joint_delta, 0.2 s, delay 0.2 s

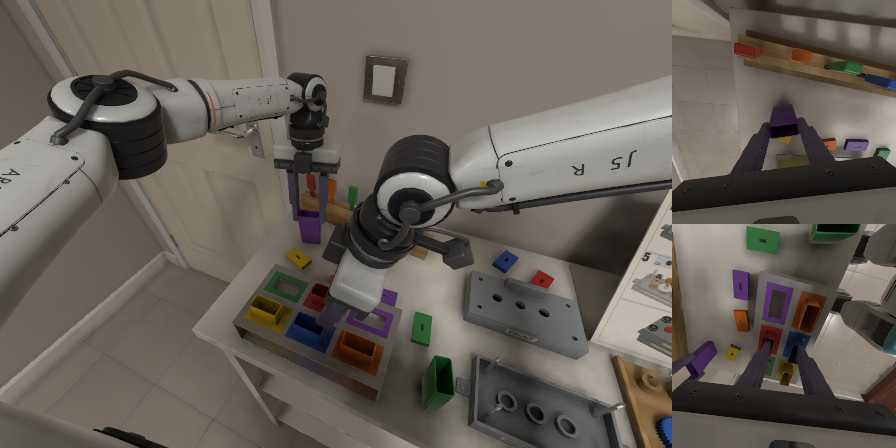R joints 119 6 -115 107 -67 46 1, 358 93 126, 3 30 -95, -100 3 -3, 46. L joints 96 19 -111 45 -67 90 -150, 583 216 84, -18 -3 -98, 12 -99 0, 50. Torso joints 388. Base. Camera 148 24 502, 70 21 -69, 28 -96 0

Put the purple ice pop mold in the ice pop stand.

R454607497415517641159500 L503500500502501503502496 B500500500
